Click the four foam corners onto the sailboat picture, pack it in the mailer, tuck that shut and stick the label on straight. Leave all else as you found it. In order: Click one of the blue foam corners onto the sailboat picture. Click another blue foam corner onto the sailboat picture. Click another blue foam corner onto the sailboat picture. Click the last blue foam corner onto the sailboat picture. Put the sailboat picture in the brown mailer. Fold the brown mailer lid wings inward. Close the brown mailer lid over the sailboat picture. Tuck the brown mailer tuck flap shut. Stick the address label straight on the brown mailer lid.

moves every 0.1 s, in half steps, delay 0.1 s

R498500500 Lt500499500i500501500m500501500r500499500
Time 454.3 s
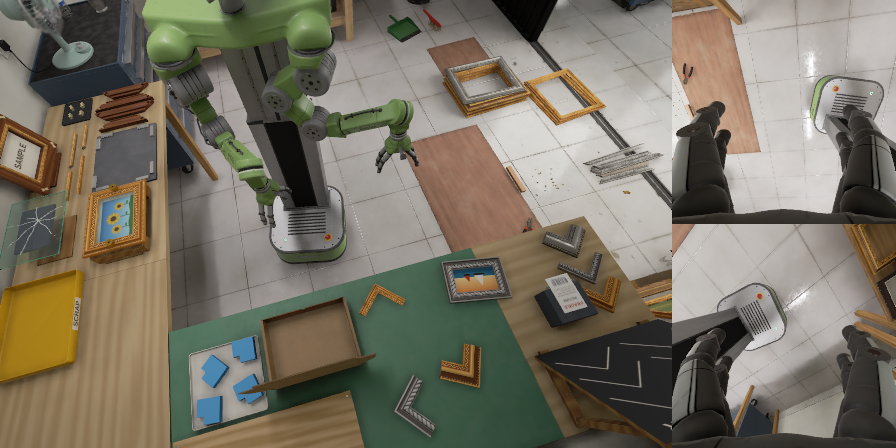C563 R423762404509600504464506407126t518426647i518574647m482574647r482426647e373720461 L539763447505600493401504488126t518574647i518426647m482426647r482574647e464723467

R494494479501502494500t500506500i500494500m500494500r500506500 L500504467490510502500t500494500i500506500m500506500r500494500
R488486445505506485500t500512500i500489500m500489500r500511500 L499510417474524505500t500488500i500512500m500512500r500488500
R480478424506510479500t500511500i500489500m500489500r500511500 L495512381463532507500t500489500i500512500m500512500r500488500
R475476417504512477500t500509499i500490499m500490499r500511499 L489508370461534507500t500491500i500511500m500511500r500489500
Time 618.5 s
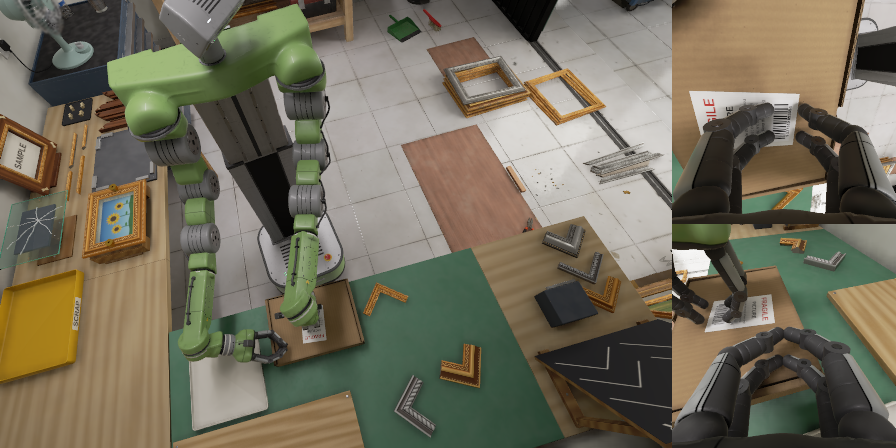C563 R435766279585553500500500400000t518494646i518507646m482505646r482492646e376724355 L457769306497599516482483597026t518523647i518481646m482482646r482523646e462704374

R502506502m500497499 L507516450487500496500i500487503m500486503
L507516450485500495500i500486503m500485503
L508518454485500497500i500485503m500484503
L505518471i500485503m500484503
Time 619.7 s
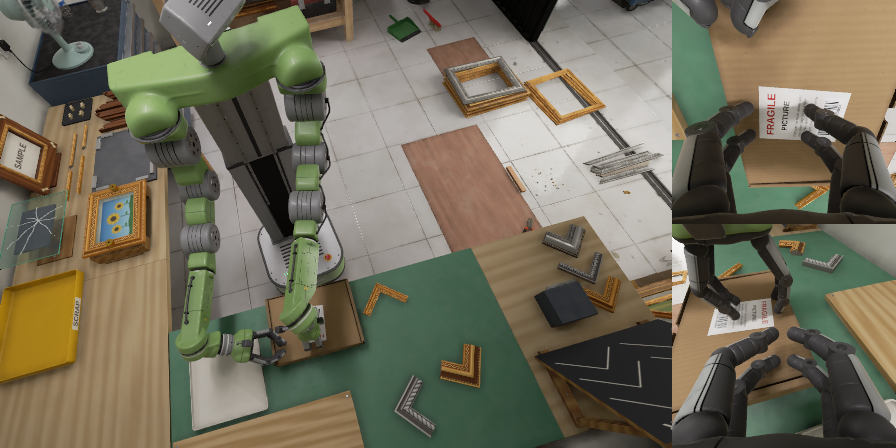C563 R435762278585553499499500400018t518482647i518516647m482516647r482483646e376723356 L460765292501600499482502598060t518531647i518455648m482455648r482531647e462704370

R455450520500520500500t500488500i500514500 L568442559468500492500i500513499m500513499
R449454519500524500500t500497499m500505499 L581448565466500492500
R442460517500526500500i500501500 L587452564468500492500m500506499
R437462513500528500500 L586454560468500492500i500503500m500503500
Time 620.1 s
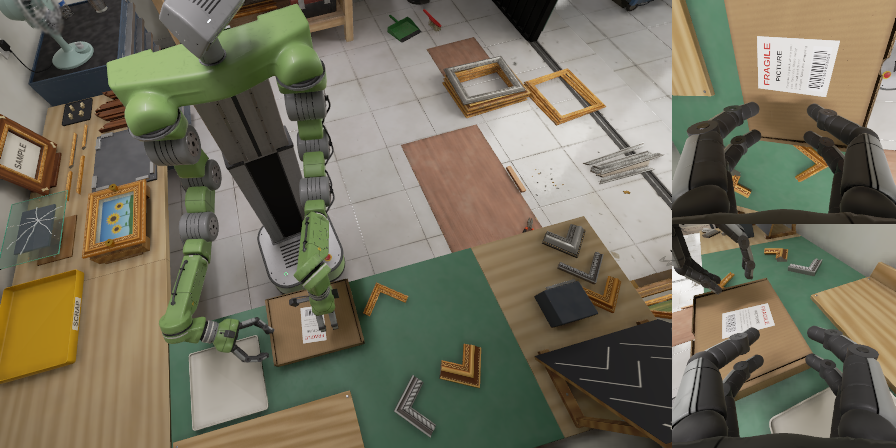C563 R424752281583553486483500401053t518466647i518535647m482534647r482466647e372724366 L475753303506597475483526595052t518533647i518465647m482465647r482533646e466716389

R435464514500530500500m500499500r500501500 L586454560468500490500
R438466515500528500500 L579456557470498489500
R462478513500516498500t500501500i500499499 L549470538481498493500
R487492506 L519490517
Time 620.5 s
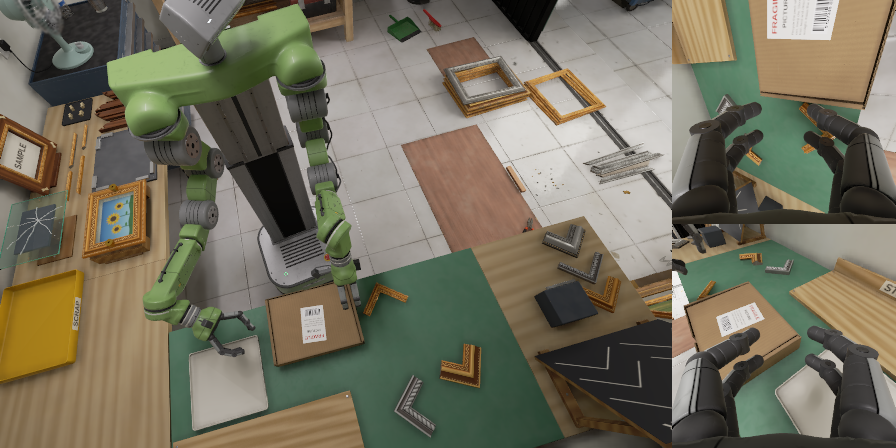C563 R411745283579553469463500407052t518466646i518534647m482533647r482466647e370724378 L492744314512588454485547587050t518533647i518467647m482467647r482533646e470725408

R500500500500500500500
hold
hold
hold
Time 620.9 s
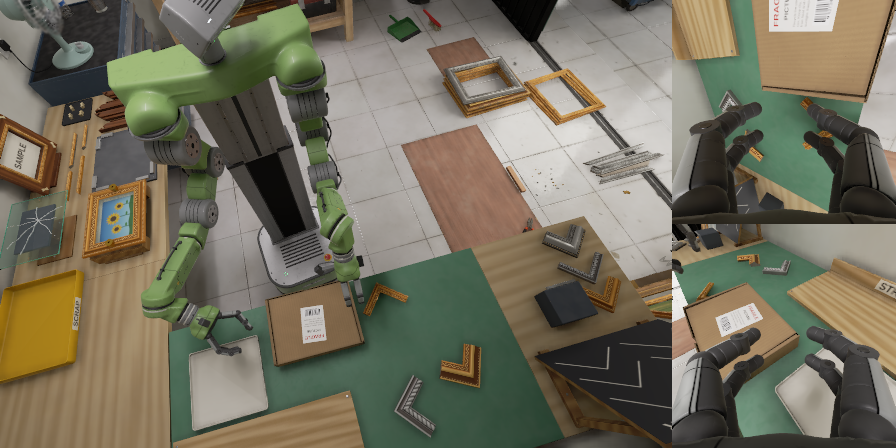C563 R410745283579553468463500407051t518467646i518533646m482533647r482467647e369724379 L493743314513588453485548586050t518533647i518467647m482467647r482533646e471726410

hold
hold
hold
hold
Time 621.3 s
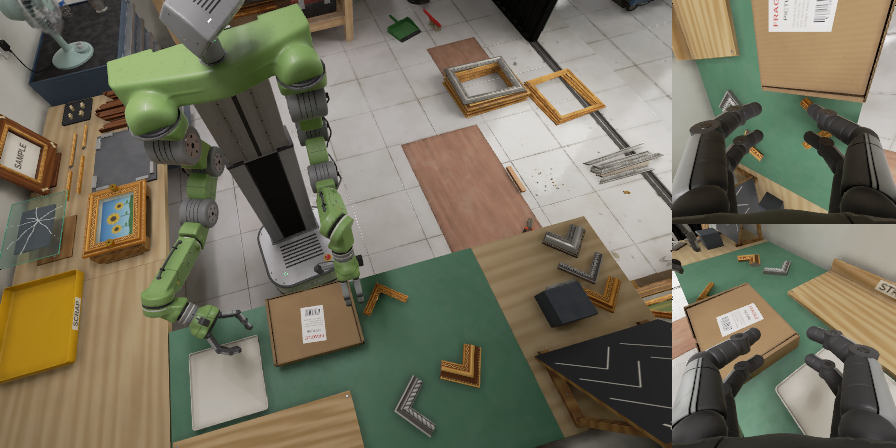C563 R410744284579553468463500407051t518467646i518533646m482533647r482467647e369724379 L493743315513587453485548586050t518533647i518467647m482467647r482533646e470726410

hold
hold
hold
hold
hold
